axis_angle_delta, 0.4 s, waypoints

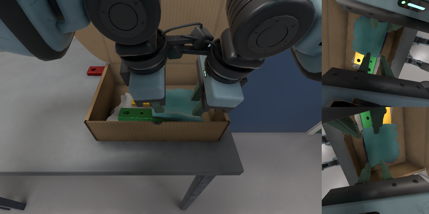R 453 -82 82, 22 14 -97, 98 0 22, 28. L 450 4 98, 19 -14 -97, -98 1 -20, 29. Base. Head 0 50. Camera 220 0 350, 64 0 -77, 0 -100 0

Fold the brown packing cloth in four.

right position: -0.8 0.0 3.2; rotation: -0.12 0.99 0.08 0.4
left position: -0.5 1.3 3.5; rotation: 0.30 0.95 0.01 5.8; gripper: 3.6
base: 0.0 0.0 0.0
